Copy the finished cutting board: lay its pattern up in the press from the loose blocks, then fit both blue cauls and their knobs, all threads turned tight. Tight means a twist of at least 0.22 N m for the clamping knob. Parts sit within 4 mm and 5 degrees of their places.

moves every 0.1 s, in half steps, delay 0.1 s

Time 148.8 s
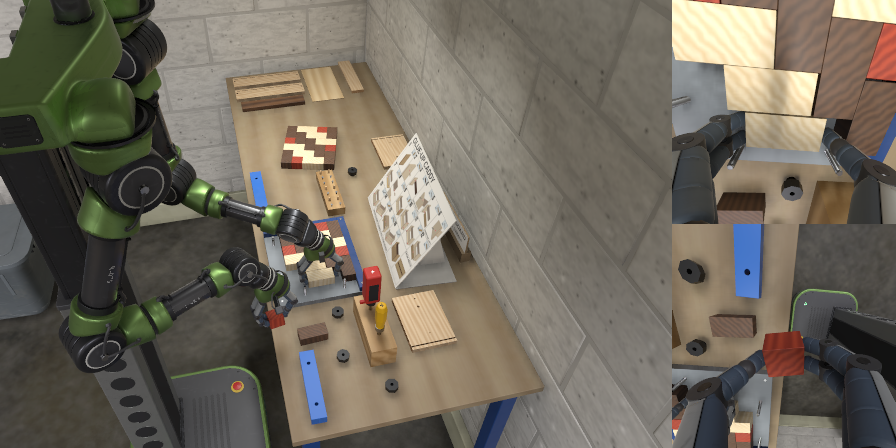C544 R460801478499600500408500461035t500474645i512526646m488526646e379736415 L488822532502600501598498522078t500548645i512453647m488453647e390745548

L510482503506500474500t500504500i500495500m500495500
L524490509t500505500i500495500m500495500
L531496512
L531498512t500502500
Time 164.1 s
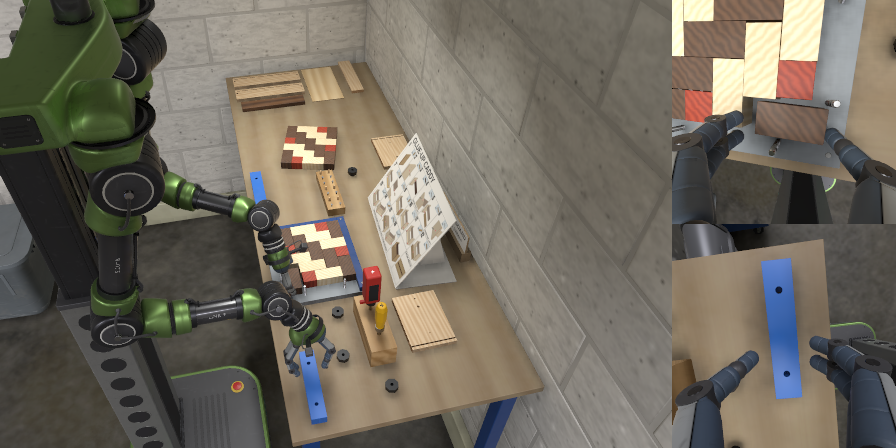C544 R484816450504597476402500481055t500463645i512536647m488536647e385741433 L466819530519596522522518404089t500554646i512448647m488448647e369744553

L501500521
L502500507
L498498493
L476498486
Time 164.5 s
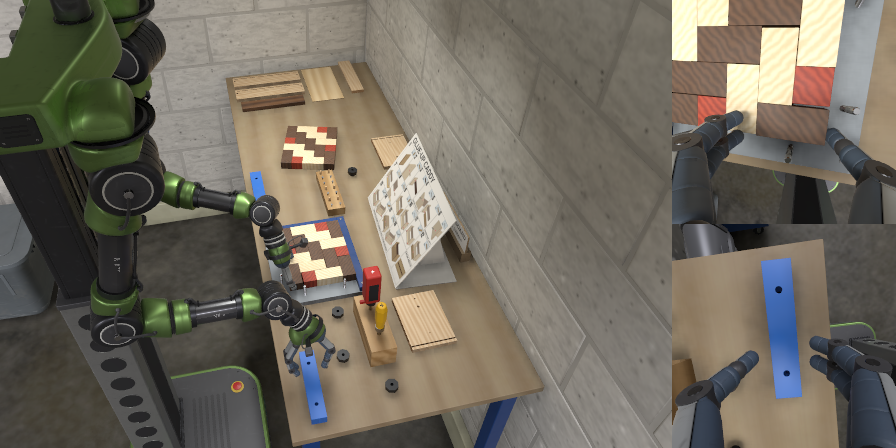C544 R484816451505597476402500481055t500463645i512536647m488536647e385741433 L466820534519596522522518404089t500554645i512448647m488448647e369744552

L452500490
L448500520
L463500550
L488498550
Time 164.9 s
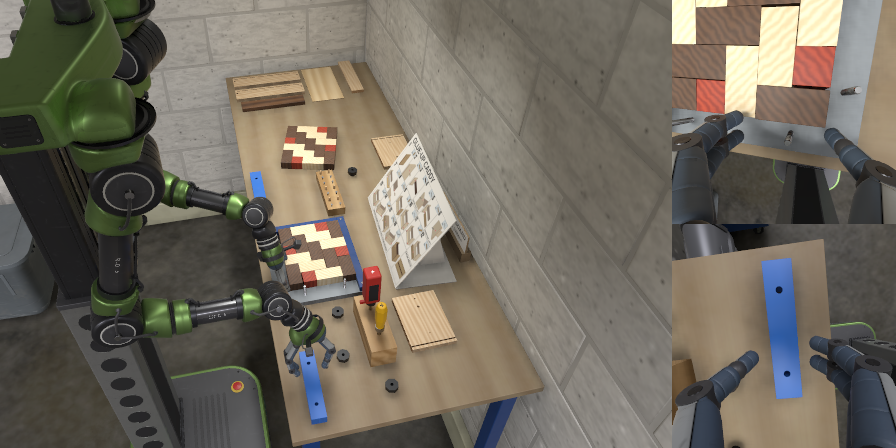C544 R484816450504597476402500481055t500463645i512536647m488536647e385741433 L460820533519596523522518404089t500554645i512448647m488448647e364742554

L506500531
L514500511
L513500503
hold
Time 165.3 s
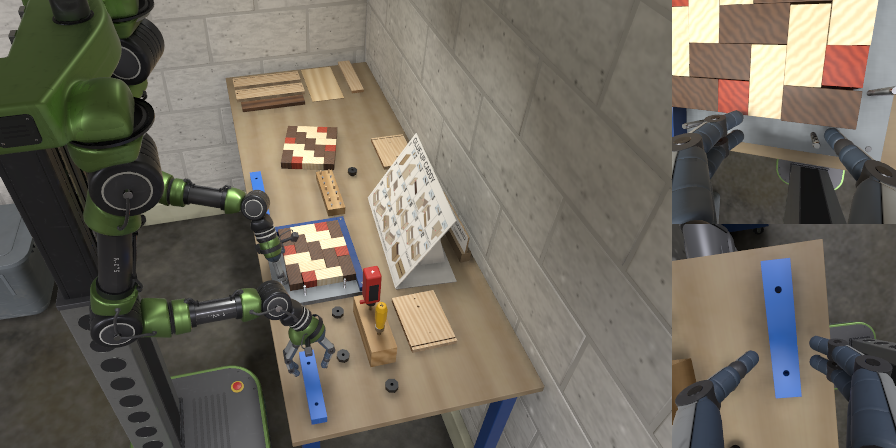C544 R484816451505597476402500481055t500463645i512536647m488536647e385741433 L459820540519596522522518404089t500554645i512448647m488448647e362742552

hold
hold
hold
hold
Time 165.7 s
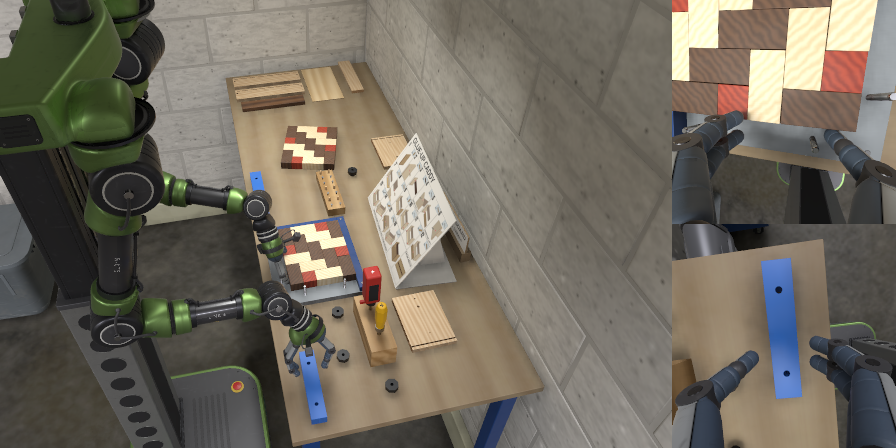C544 R484816451505597476402500481055t500463645i512536647m488536647e385741433 L460819540519596522522518404089t500554646i512448647m488448647e363742551

hold
hold
R500500500 L500500500
R501500498
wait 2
R498500499
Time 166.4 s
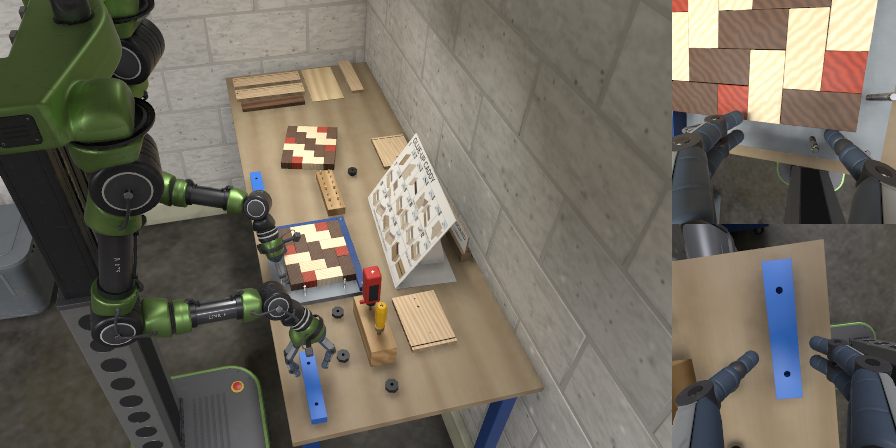C544 R484816450505597476402500481055t500463645i512536647m488536647e385741433 L460820540519596522522518404089t500554646i512448647m488448647e363742551

L500500500
hold
R499514502t500503500i500498500m500498500 L496498499
R497540503t500511498i500491499m500491499 L485496496
R497558503t500505500i500495500m500495500 L480484497
R496558502500498500500t500503500i500495500m500495500 L483468496
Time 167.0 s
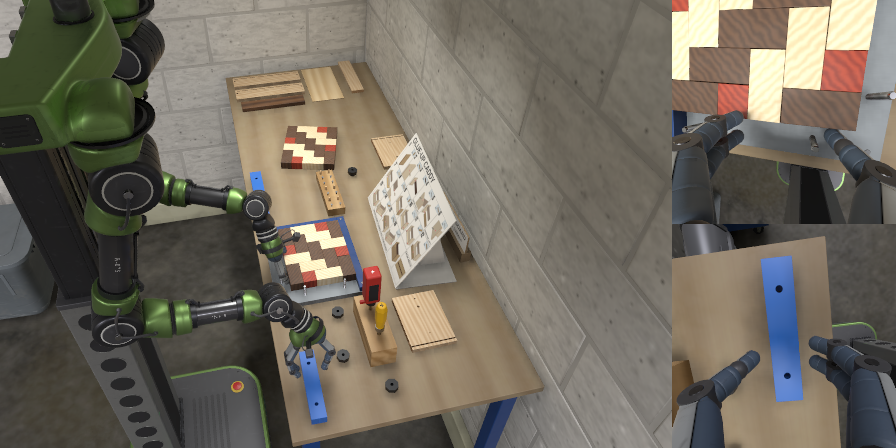C544 R484819450505597476402500481050t500467645i512534647m488534647e385741433 L460819539519596522522518404089t500554645i512448647m488448647e362742552

R497544500t500506499i500495499m500495499 L490458512498492499500t500499500i500501500m500501500
R497526500t500503500i500497500m500497500 L493462538496480502500
R500512500t500504500i500496500m500496500 L488472575493464505500
Rt500508498i500493499m500494499 L481484613491446505500t500491500i500506500m500506500
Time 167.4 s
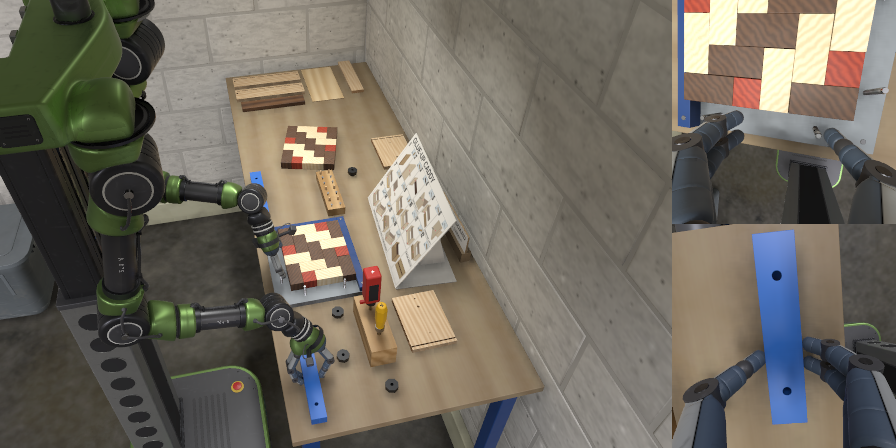C544 R484828451505597476402500480038t500472645i512528646m488528646e388742434 L457813542518596522526517405088t500553645i512448647m488448647e358741551

Rt500519494i500486496m500486496 L469494637488432506500t500497500i500503500m500503500
R498498499t500524491i500481494m500481494 L459498650488424506500t500495500i500505500m500505500
R497480500t500521492i500483495m500483495 L447498649486420504500t500495500i500505500m500505500
R497450500i500482495m500482495 L435496648485418503500
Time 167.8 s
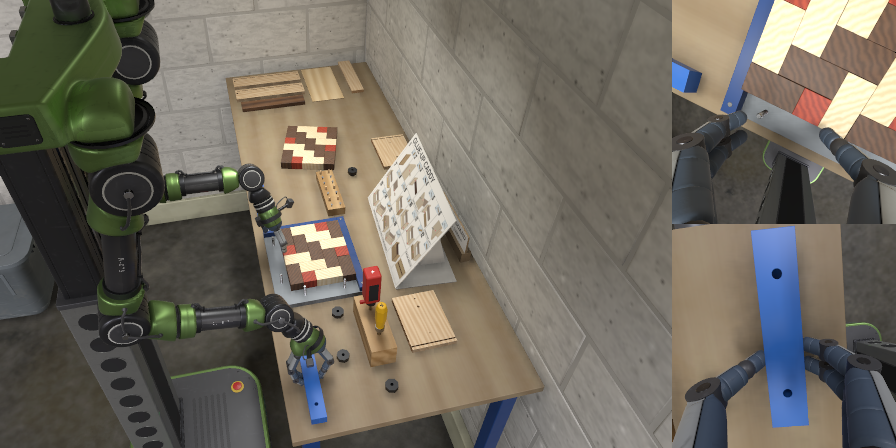C544 R484828451505597476402500480034t500475644i512526646m488526646e388742434 L453811564506598519559512420079t500548646i512452647m488452647e358741540

R492422522t500519493m500483495 L422490642484418500500t500495500i500505500m500505500
R484404559t500518494i500483495m500483496 L412480635486420499500t500495500i500505500m500505500
R469414599m500484496 L404468626487422497500t500495500i500505500m500505500
R461438628t500517495i500484496 L400458615488426496500t500495500i500505500m500505500
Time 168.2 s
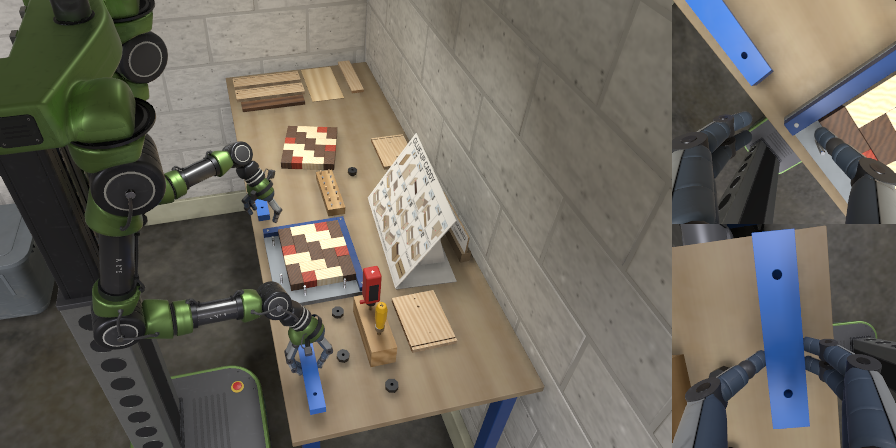C544 R483817455505597477402500480034t500475644i512526646m488526646e386741431 L440810589499600509590505458067t500542646i512458647m488458647e367741529

R456466647 L407454597490434497500t500497500i500502500m500502500
R456484657t500516495i500485496m500485496 L423458574494448498500t500490498i500507499m500507499
R453494660500498500500m500486496 L447468547496466499500t500499500i500502500m500502500
R452498662t500515495i500486496 L471482523
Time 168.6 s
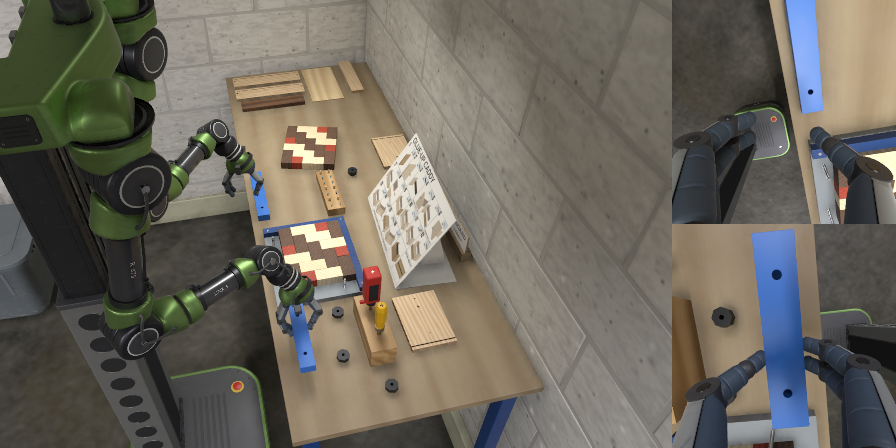C544 R476809479505597476402500480034t500475644i512526647m488526646e396743427 L424802607500600501600500497056t500536645i512463647m488463647e377742526

R451500660t500515496i500487496m500487497 L488494508500494500500
R451500660t500514496 L496498502502498501500
R451500660
R451498660500498503500m500488497
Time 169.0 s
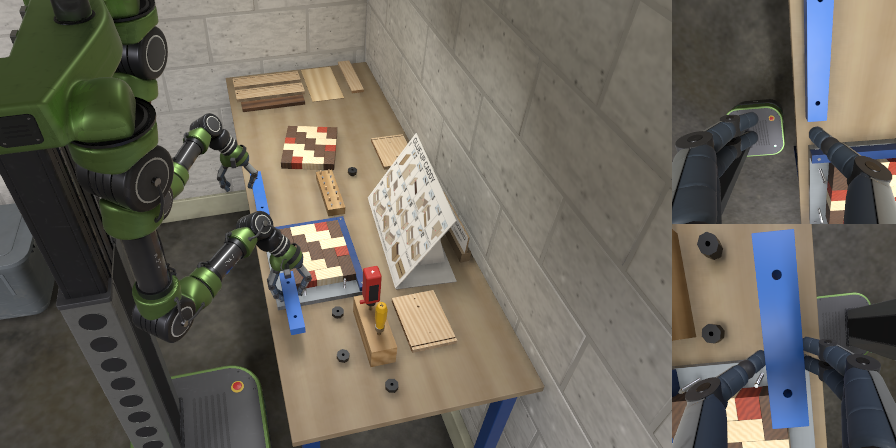C544 R468809508506597476402501479034t500474644i512526647m488526646e409745440 L421800610500600500600500505056t500537646i512464647m488464647e379742526

R452498659
R453498654
R458504635
R467516602t500513496i500488497
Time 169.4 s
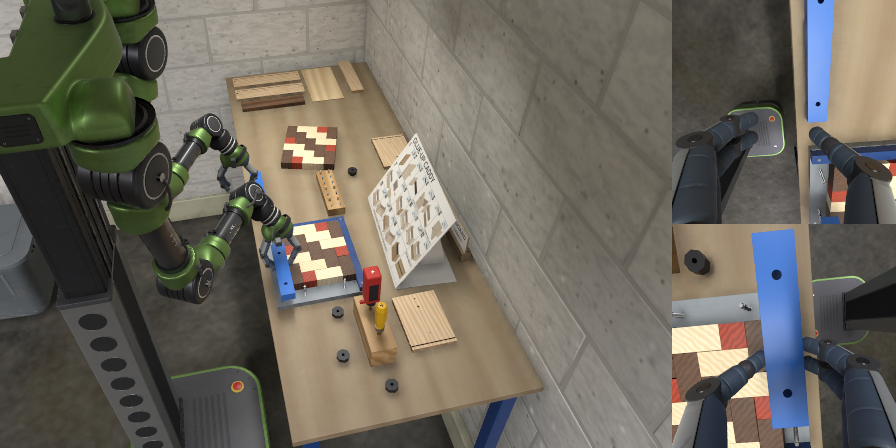C544 R459809536505597475403500478034t500474644i512526646m488526646e416742464 L421800610500600500600500505056t500537646i512464647m488464647e379742526

R478520562
R489514527
hold
L498498496
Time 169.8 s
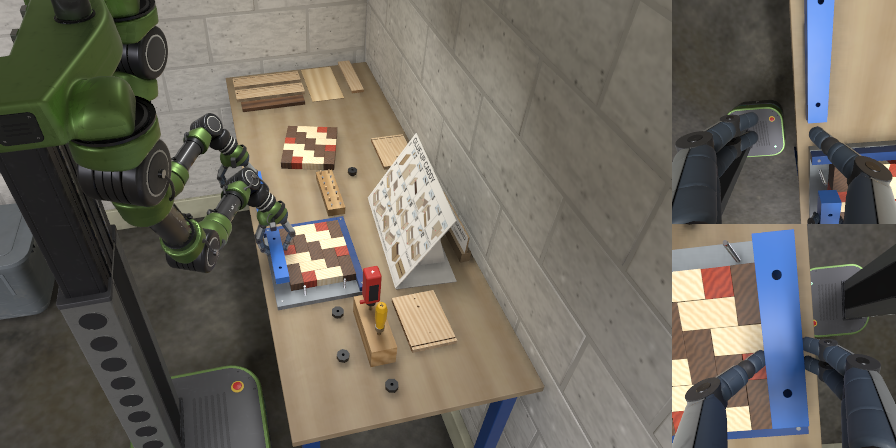C544 R455812551505597475402499478034t500474644i512526647m488526646e418738478 L421800610500600500600500505056t500537646i512464647m488464647e379742526

hold
hold
hold
R498502499500500497500
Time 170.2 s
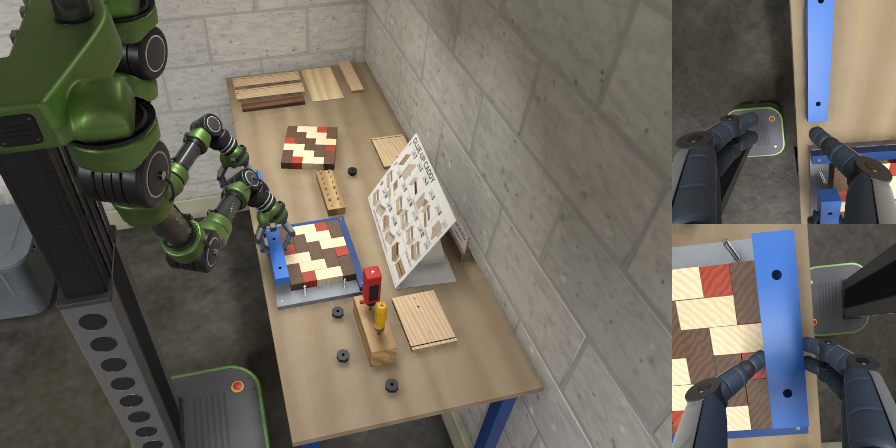C544 R455812551505597476403499478034t500474644i512526647m488526646e418738478 L421800610500600500600500505056t500537646i512464647m488464647e379742526

R500508497
R499512494
R499516494
R498518496
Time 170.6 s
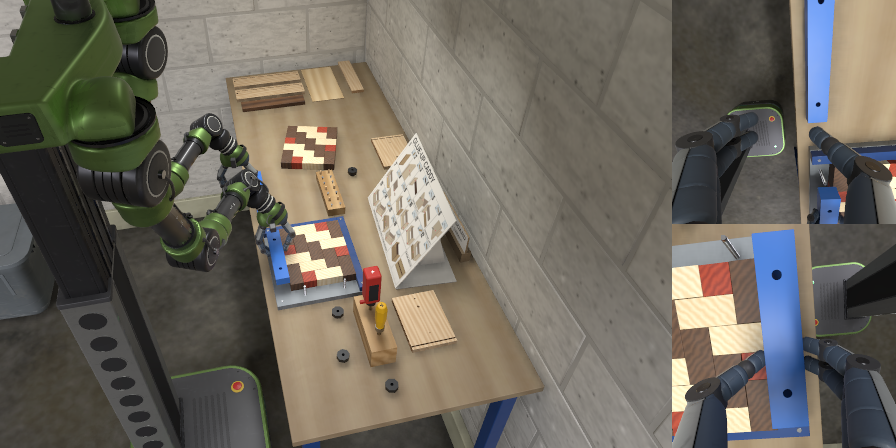C544 R455814551506597476403500478034t500474644i512526647m488526646e418737479 L421800610500600500600500505056t500537646i512464647m488464647e379742526

R498520499
R497520497
R498518496t500514496i500487496
Rt500515496i500486496m500487497
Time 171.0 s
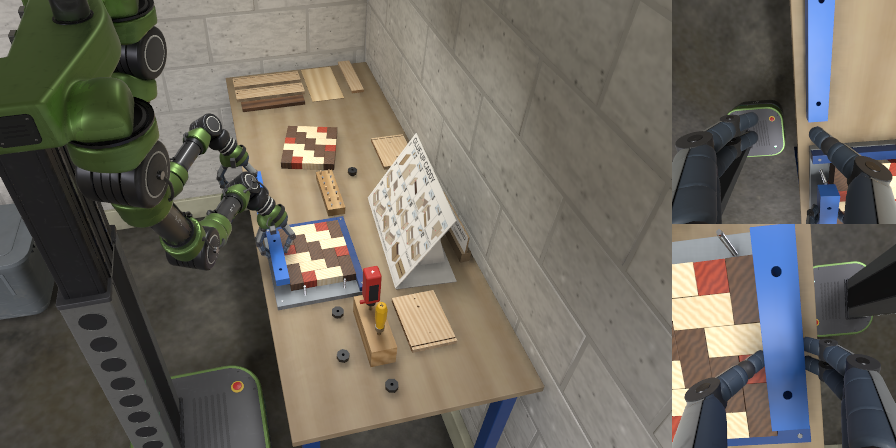C544 R455816551506597476403501478034t500474644i512526646m488526646e418737480 L420800610500600500600500505056t500537646i512464647m488464647e379742526

hold
Rt500516495m500486496
Ri500485496
hold
Rt500517495
Rm500485496
R498508496
R498496496
R497484497
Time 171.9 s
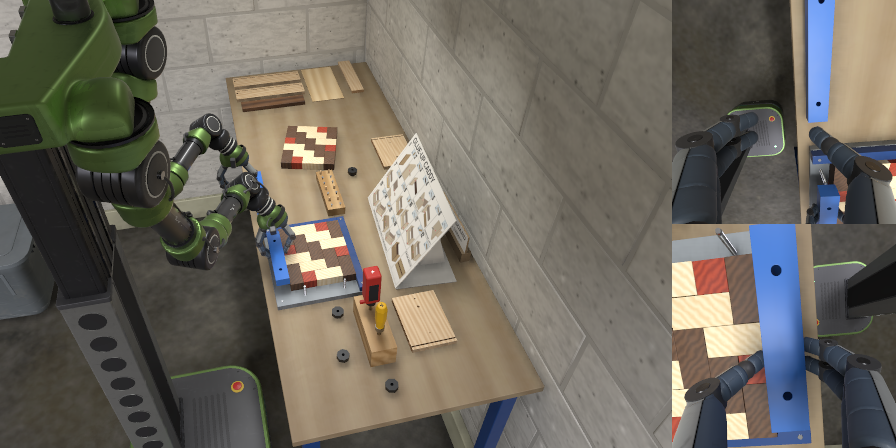C544 R455816551506597476403501478034t500475644i512526646m488526646e418737480 L420800610500600500600500505056t500537646i512464647m488464647e379742526

R497492503499500502500
R495508509497498503500
R495520506
R496520502
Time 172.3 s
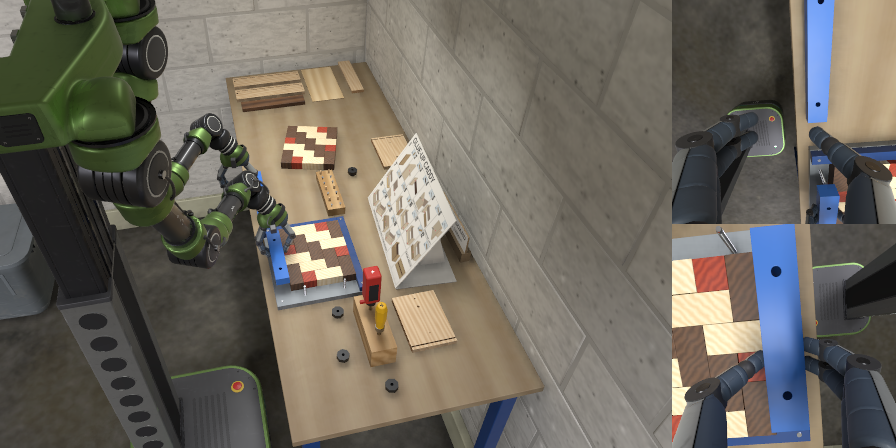C544 R455816552505597474403499477034t500474644i512526646m488526646e418737480 L421800610500600500600500505056t500537646i512464647m488464647e379742526

R496520502
R497522500
hold
R496516499
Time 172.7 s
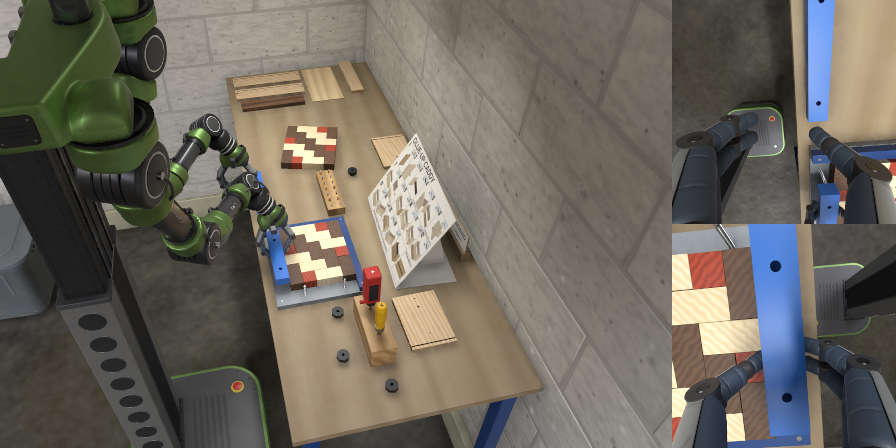C544 R455817552505597474403499477034t500474644i512526646m488526646e418735483 L420800610500600500600500505056t500537646i512464647m488464647e379742526

hold
hold
hold
R497496497
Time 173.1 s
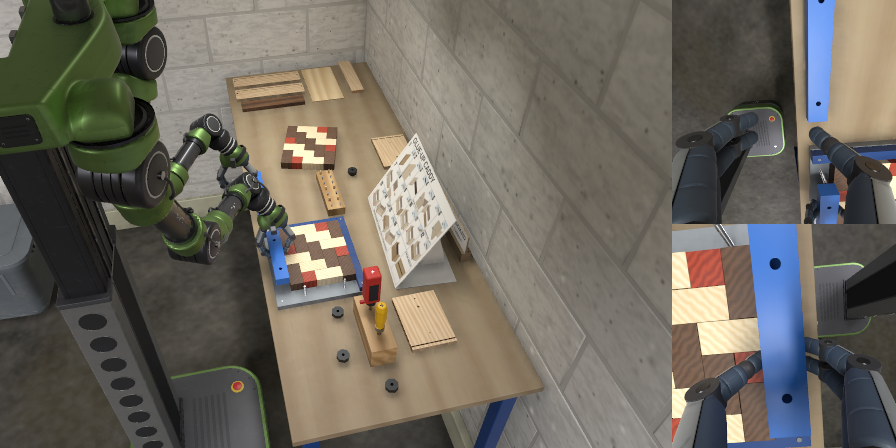C544 R455818552505597475403499477034t500474644i512526646m488525646e418735483 L421800610500600500600500505056t500537646i512464647m488464647e379742526

R497484497
R498492493
R499506492498500499500
R499520489
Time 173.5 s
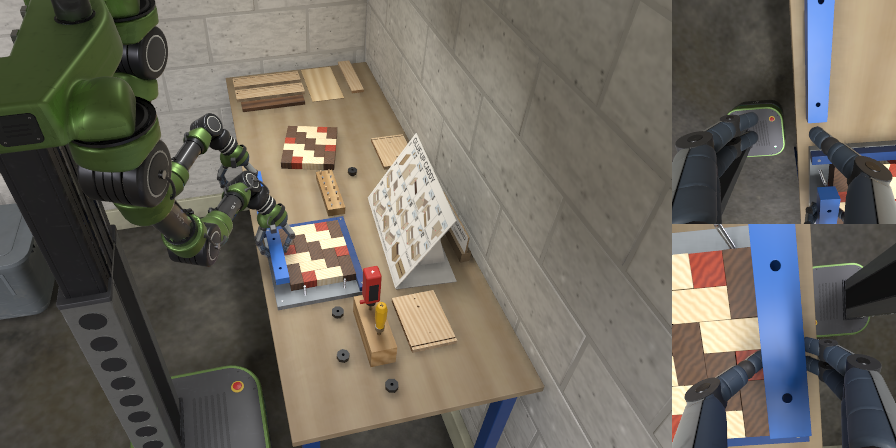C544 R454817552505597475403499477034t500474644i512526646m488526646e418736481 L421800610500600500600500505056t500537646i512464647m488464647e379742526

R498518493
hold
R497508495
hold
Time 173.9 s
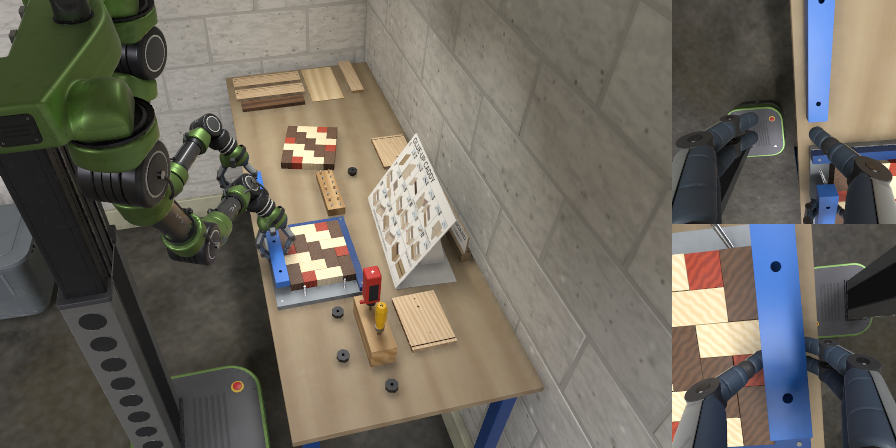C544 R454818552506596474403500477034t500475644i512526646m488526646e418736482 L420800610500600500600500505056t500537646i512464647m488464647e379742526

hold
hold
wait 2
R498496493 L505518509500498500500
R498484493 L514538524500494500500
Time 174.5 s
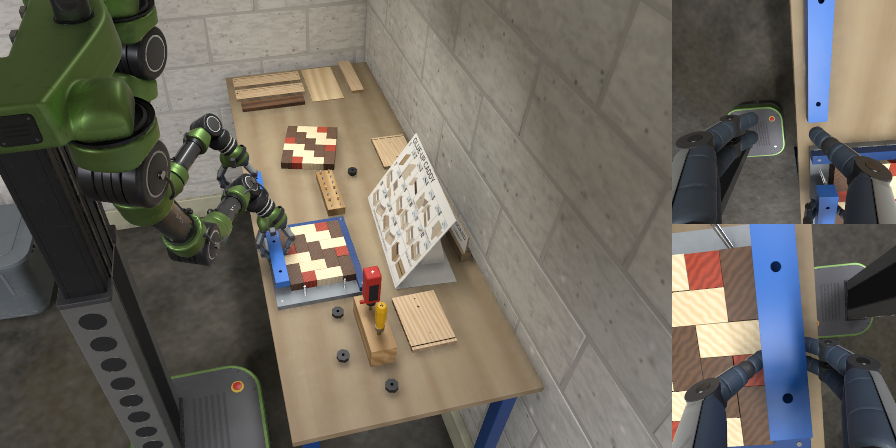C544 R454818552506596474403500477034t500475644i512526646m488526646e418736482 L420800610500600500600500505056t500537646i512464647m488464647e379742526

R498474493 L526556547500488500500
R499468494 L537558569500484500500
R498470496499502502500i500486496m500487497 L546542586500482500500
R503478500 L550524591500480500500
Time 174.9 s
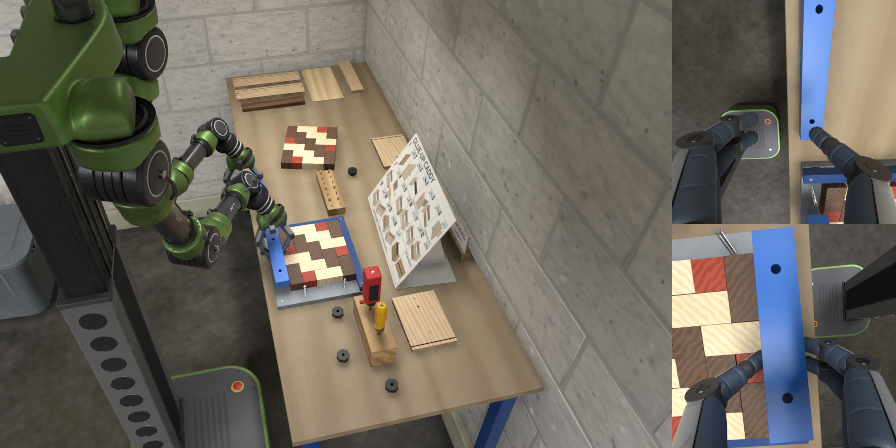C544 R454815551505596474403499477034t500474644i512526646m488526646e418737480 L425809618500600500599500511056t500537646i512464647m488464647e380744534

R522492505493502502500 L539520573500484500500
R544502512487500500500 L526526547501488498500
R548512513t500516495 L511522522
R541516510494500501500 L503512505
